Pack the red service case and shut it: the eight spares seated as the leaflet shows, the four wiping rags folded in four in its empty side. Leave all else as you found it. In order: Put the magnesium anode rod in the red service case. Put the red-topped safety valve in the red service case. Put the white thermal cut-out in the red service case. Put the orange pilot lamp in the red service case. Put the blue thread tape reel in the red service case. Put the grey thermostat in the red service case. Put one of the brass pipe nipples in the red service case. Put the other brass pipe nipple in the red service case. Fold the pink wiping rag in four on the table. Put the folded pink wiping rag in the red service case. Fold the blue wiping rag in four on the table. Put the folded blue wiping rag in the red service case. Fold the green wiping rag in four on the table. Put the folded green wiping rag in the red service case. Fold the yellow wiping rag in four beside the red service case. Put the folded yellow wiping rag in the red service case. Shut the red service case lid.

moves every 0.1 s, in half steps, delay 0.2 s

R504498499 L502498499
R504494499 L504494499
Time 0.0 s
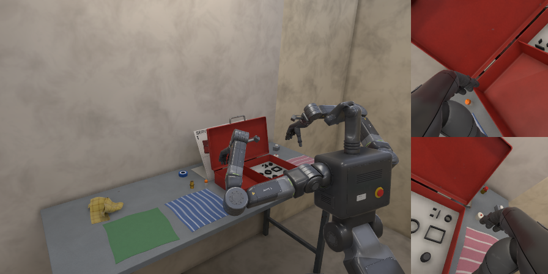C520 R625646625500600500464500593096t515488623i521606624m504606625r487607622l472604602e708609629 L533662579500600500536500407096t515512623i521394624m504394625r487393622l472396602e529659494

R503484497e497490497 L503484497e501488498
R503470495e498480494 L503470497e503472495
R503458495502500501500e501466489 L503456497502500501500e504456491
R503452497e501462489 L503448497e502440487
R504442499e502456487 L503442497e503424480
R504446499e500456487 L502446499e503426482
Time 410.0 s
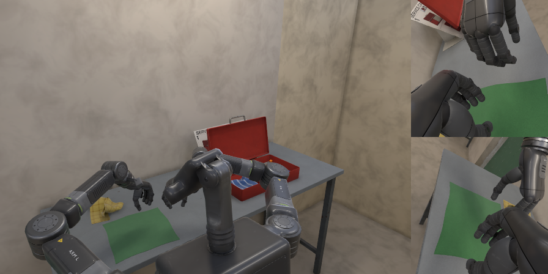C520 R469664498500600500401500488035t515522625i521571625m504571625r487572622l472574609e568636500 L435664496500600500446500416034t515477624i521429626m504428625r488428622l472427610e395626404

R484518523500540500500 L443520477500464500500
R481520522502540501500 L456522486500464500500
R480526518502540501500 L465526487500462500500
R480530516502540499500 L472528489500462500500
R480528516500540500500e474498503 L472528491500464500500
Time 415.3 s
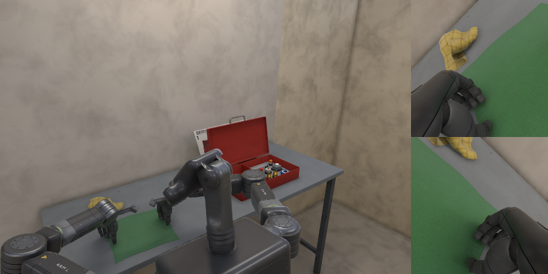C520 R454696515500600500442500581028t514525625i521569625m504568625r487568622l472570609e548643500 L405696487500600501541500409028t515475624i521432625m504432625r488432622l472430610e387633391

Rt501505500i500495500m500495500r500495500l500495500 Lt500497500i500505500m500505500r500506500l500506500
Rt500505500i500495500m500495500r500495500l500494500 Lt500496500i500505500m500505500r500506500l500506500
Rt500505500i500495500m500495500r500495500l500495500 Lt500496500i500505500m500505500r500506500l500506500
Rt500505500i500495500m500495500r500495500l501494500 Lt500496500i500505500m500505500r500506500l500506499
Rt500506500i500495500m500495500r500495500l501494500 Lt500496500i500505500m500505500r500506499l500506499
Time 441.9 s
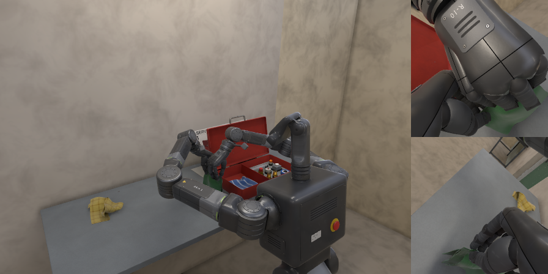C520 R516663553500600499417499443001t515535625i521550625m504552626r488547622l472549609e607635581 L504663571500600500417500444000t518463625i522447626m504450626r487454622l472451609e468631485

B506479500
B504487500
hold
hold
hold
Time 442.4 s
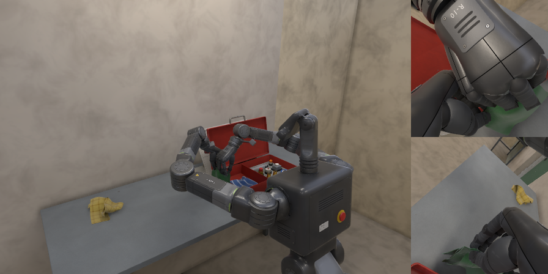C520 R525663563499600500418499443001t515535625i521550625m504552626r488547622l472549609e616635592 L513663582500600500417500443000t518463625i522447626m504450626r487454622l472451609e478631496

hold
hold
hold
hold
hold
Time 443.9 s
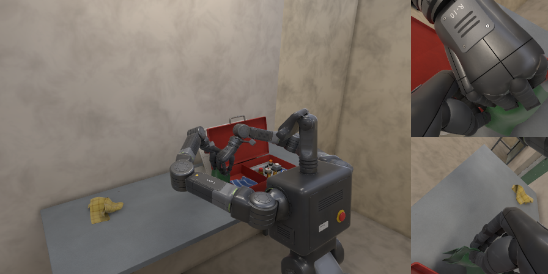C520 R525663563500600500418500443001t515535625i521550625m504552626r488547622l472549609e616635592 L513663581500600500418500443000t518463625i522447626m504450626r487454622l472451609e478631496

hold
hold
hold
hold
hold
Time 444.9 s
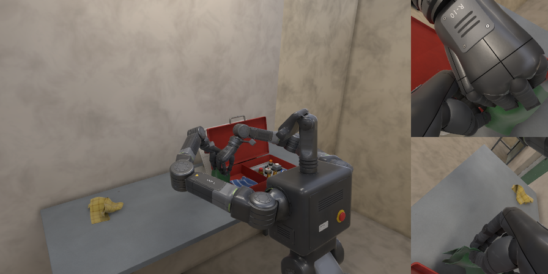C520 R525663563500600500418500443001t515535625i521550625m504552626r488547622l472549609e616635592 L513663581500600500418500443000t518463625i522447626m504450626r487454622l472451609e478631496

R507506502 L507506502
R514516506 L514516506
R522528512 L522528512
R527530515500502500500 L528530517500502500500
R532530518 L533530520
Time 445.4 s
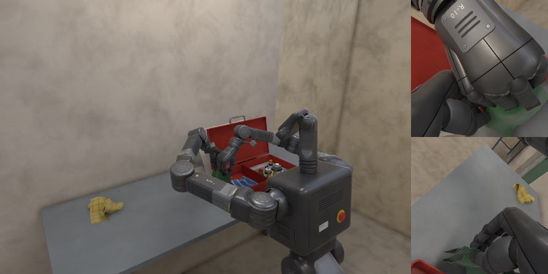C520 R526664564500600500418500443001t515535625i521550625m504552626r488547622l472549609e618636593 L514665582500600500418500443000t518463625i522447626m504450626r487454622l472451609e478632497

R535524521 L533524522
R538522522 L536520523
R538518524 L538518524
R538516524 L538518524
R540516524 L538516524e525502528
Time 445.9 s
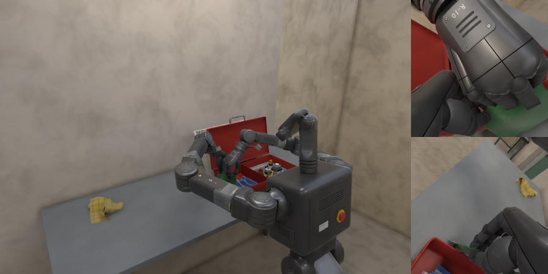C520 R534672569500600500417500444001t515535625i521550625m504552626r488547622l472549609e626641595 L522672588500600500417500444000t518463625i522447626m504450626r487454622l472451609e482635502

R540516524 L538516524e525500528
R540516524e538506501 L540514524
R538516524e540506501 L540516524
R538514522 L536514523
R537518520 L536520523
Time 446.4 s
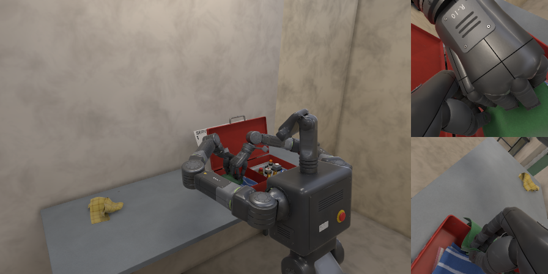C520 R544677576500600500417500444001t515535625i521550625m504552626r488548622l472549609e636645595 L532677594500600500417500444000t518463625i522447626m504450626r487454622l472451609e487636509

R535518521 L536520523
R536522523 L535522521
R536522523 L535522521
R535524521 L535522521
R535522519 L533522522
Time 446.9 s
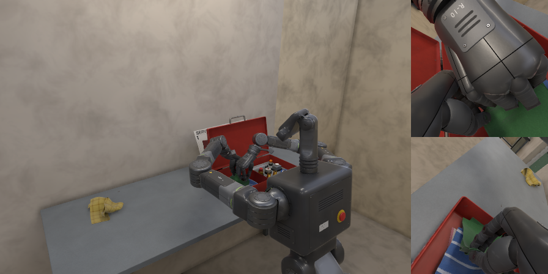C520 R553682582500600500417499444001t515535625i521550625m504552626r488547622l472549609e646647595 L541682600500600500417500444000t518463625i522447626m504450626r487454622l472451609e495639515

R527516515 L525518516
R520510511 L518512511
R509504504 L509504504
hold
hold
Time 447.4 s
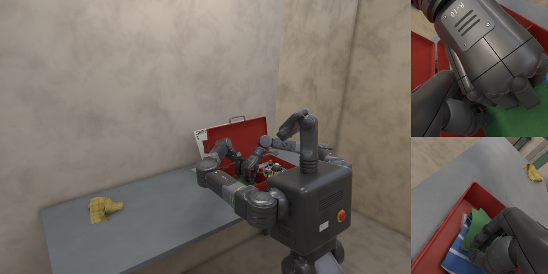C520 R559686587500600500417499444001t515535625i521550625m504552626r488548622l472549609e653650594 L548687605500600500417500444000t518463625i522447626m504450626r487454622l472451609e501642520

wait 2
L499496498
hold
Rt502523492i499490496m500493497r500500499l500501500 Lt500478491i497514494m501507496r500499500l500499500
Rt501513495i500499498m500500498r499507500l499505500 Lt499488495i498505497m500499498r499492500l499493501
Rt500499499i500511501m500510500r500515500l499515501 Lt498502499i500491500m500488500r499485500l500487501
Rt500492500i500515501m500515500r500517500l500517501 Lt498510500i501487500m500487500r500483500l500484500
Rt500489500i500515500m500512499l501512500 Lt497512500i500487499m501486499r501489500l501490500
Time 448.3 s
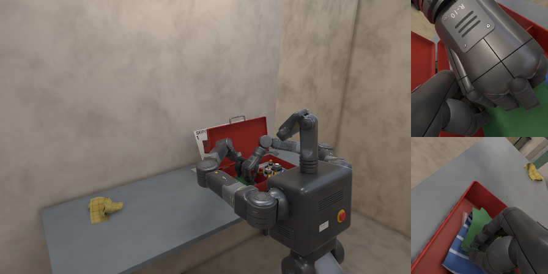C520 R560687587500600500417500444001t515535625i521550625m504553626r487549622l472550609e654650594 L548687605500600500417500444000t517462625i520446626m504450626r487452622l472449609e502642521

Ri500508499m500506499r500506500l501506499 Li500493499m501492500r501493500l501493499
Rt500497500l501503499 Lt500503500i500499499m500496500l501496500
Ri500499500
Rt500501500i500499500 Ll500499500
Rt500501500 L499500496
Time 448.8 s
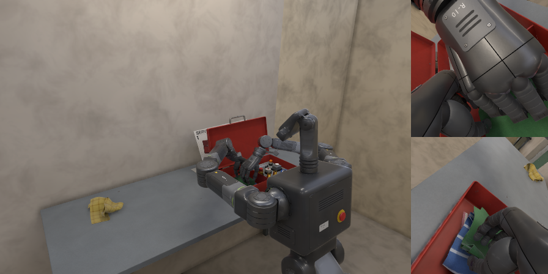C520 R560687587500600500417500444026t515526624i521567625m504567625r487566622l472567609e654650594 L548687605500600500417500444025t515473624i521433625m504433625r488434622l473432609e502642521

R499500498 L499500498
R502500499 L502500499
R507500502 L507498502
R512498505 L511498503
R514496506 L514496506
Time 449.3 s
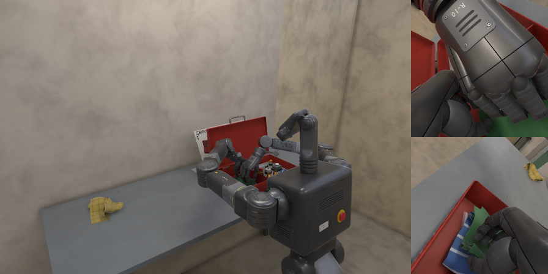C520 R560687587500600500417500444024t515527624i521566625m504567625r487566622l473568609e654650593 L548688605500600500417500444025t515473624i521434625m504433625r488433622l473431609e502642521

R514494506 L515494508
R512490507 L514490506
R510486505e508488500 L509484504
R505478503 L504478501e510482505
R499468498 L499468498
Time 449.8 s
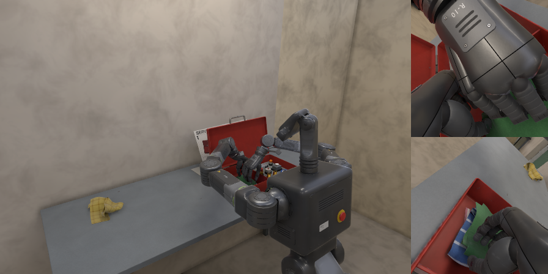C520 R564686589500600500417499444024t515527624i521566625m504567625r487566622l473568609e656650593 L552687608500600500417500444025t515473624i521434625m504433625r488433622l473431609e506642523

R493456492 L494456493
R486442487 L486442487
R478430483 L478430483
R471424479 L472424477
R470430475 L470428475
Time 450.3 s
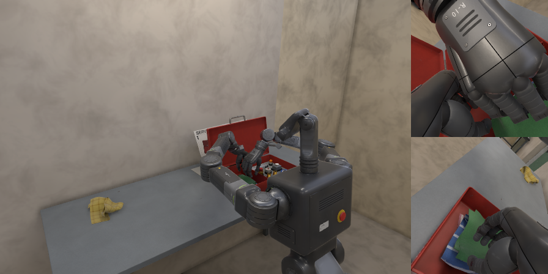C520 R562676589500600500417500444024t515527624i521566625m504567625r487566622l473568609e655646594 L550677607500600500417500444025t515473624i521434625m504433625r488433622l473431609e506636523

R470442477 L472442477
R478460483 L478460481e488476489
R487480491 L486480489
R496490495
hold
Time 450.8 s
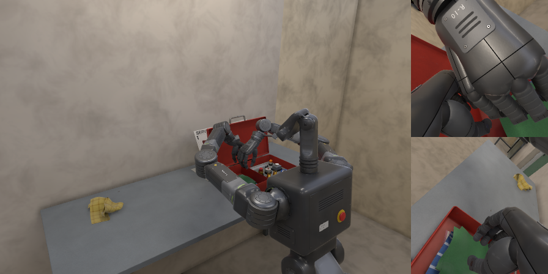C520 R556662584500600500417500444024t515527624i521566625m504567625r487566622l473568609e647639595 L544663602500600500417500444025t515473624i521434625m504433625r488433622l473431609e501629519

L501498498
hold
hold
R499498496 L498496494
R496498495
L496496495
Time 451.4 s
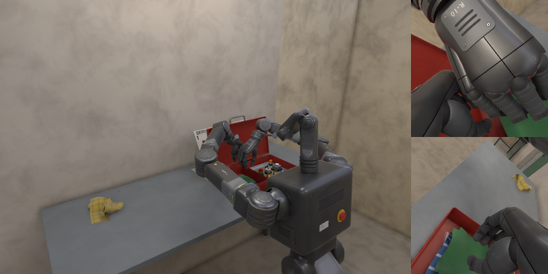C520 R556662584500600500417500444024t515527624i521566625m504567625r487567622l473568609e646639595 L544663602500600500417500444025t515473624i521434625m504433625r488433622l473431609e500628518

hold
hold
hold
B500501500
B500506500
B500512500
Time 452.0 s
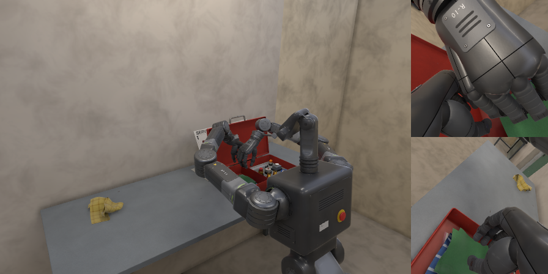C520 R555662584500600500417500444024t515527624i521566625m504567625r487566622l473568609e646639595 L543663602500600500417500444025t515473624i521434625m504433625r488433622l473431609e500628518

R496498495 B500520500
B500528500
B499536500
B499541501
B499548501
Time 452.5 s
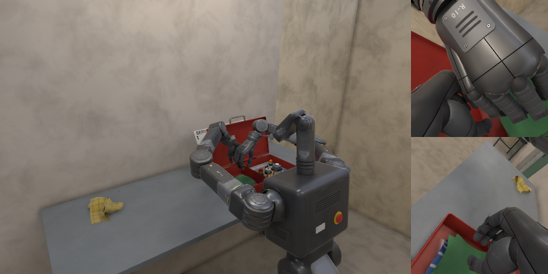C520 R549662580500600500417499444024t515527624i521566625m504567625r487566622l473568609e639639591 L537663598500600500417500444025t515473624i521434625m504433625r488433622l473431609e493628514

B500553500
B500559500
B500563500
B499567501
B499570501
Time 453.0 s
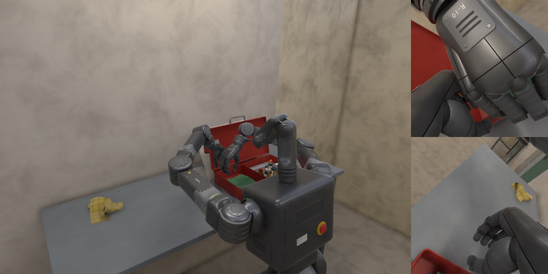C520 R528662565500600500417500444024t515527624i521566625m504567625r487566622l473568609e618639576 L516663583500600500417500444025t515473624i521434625m504433625r488433622l473431609e472628499

B499573501
B500574500
B500575500
B499574500
B499576501
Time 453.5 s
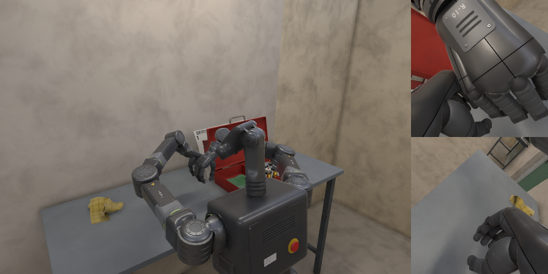C520 R497662544500600500417500444024t515527624i521566625m504567625r487566622l473568609e588639555 L485662562500600500417500444025t515473624i521434625m504433625r488433622l473431609e442628478

B499574501
B499571501
B499569500
B500564500
B500561500
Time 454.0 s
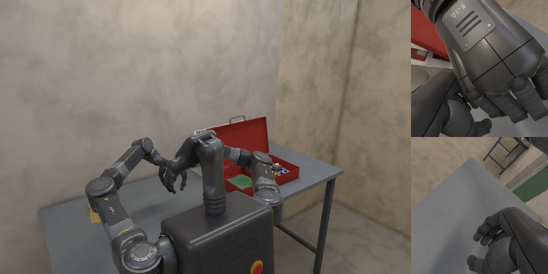C520 R465662522500600500418500443024t515527624i521566625m504567625r487566622l473568609e556639534 L453662540500600500417500444025t515473624i521434625m504433625r488433622l473431609e410628456

B500555501
B499550500
B499544500
B500537500
B500530501
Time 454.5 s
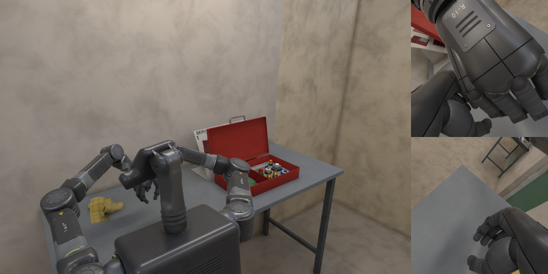C520 R440662504500600500418500443024t515527624i521566625m504567625r487567622l473568609e531639516 L428663522500600500417500444025t515473624i521434625m504433625r488433622l473431609e385628438

B500523500
B500516500
B500508500
L504498499
hold
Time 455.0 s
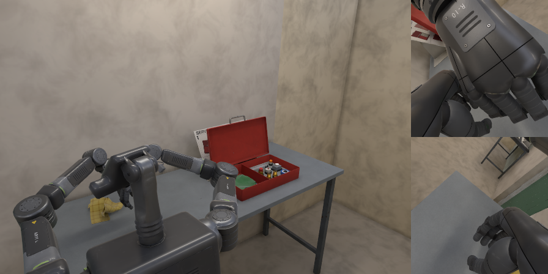C520 R428662496500600500418500443024t515527624i521566625m504567625r487566622l473568609e519639508 L415663514500600500417500444025t515473624i521434625m504433625r488433622l473431609e373628430

hold
hold
hold
hold
hold
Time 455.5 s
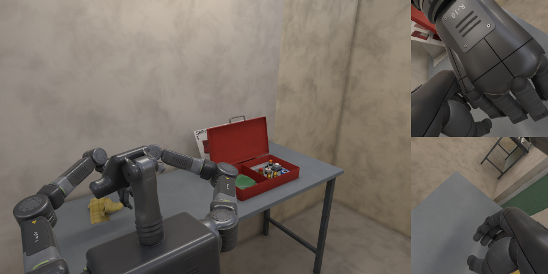C520 R428662496500600500418500443024t515527624i521566625m504567625r487567622l473568609e518639508 L416663514500600500417500444025t515473624i521434625m504433625r488433622l473431609e373628430

hold
R496498501500508500500t500498500i500502500m500502500r500502500l500502500 L484496482500494500500t500504500i500496500m500496500r500496500l500496500
R490498507500518500500 L467494464500486500500t500509500i500491500m500491500r500490500l500490500
R482500511500528500500l500502500 L445490445500480500500t500510500i500490500m500491500r500490500l500490500
R479500512502532499500 L437490435502476499500
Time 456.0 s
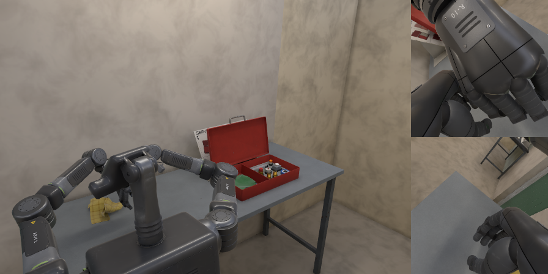C520 R428662496500600500417499445025t515527624i521566625m504567625r487567622l473569609e518639508 L415663513500600500418500443026t515474624i521433625m504432625r488432622l473431609e371628429

R480500516502536499500 L434490430500474500500t500503500e430486423
R481498526500540500500 L436490425502474499500m500499500
R482498530496542501500 L438490424502476499500
R479500527496540501500l496500500 L441492426504478499500i502503500
R476502517498538501500 L441492434503474495500
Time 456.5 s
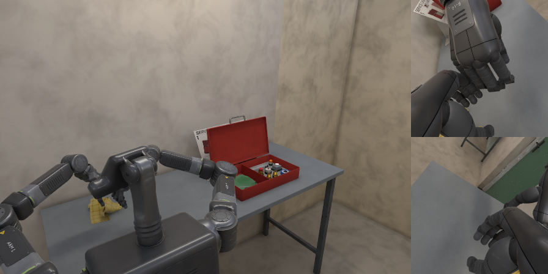C520 R423663498500600502407501463028t515525624i521568625m504569625r487568622l477571609e518637508 L401661501500600499431499428047t515483624i519420625m504424625r488422622l473421609e355626412

R472504517500538500500 L451494439504472491500e459502418
R462508519500538500500e473486502 L460496443502470485500e468502420
R452514520500536500500 L466498447503468482500
R443516519500536500500 L471496450505468480500
R439522518500536500500 L470500448505468480500
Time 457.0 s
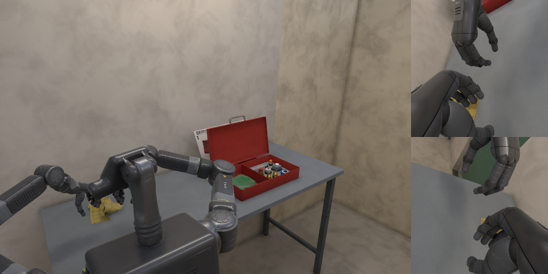C520 R417664504500600500400500497028t515525624i521568625m504569625r487568622l472571609e515636508 L388660485505600502449504414045t515483624i521423625m504423625r488422622l473421609e343626391

R435520521501536502500 L470498448504470478500
R435520521502536501500 L470498448504470478500
R437522520502536499500 L472500448503468480500
R437522520502536499500 L472498448503468480500
R437520520501536502500e431496485 L473498450505468480500
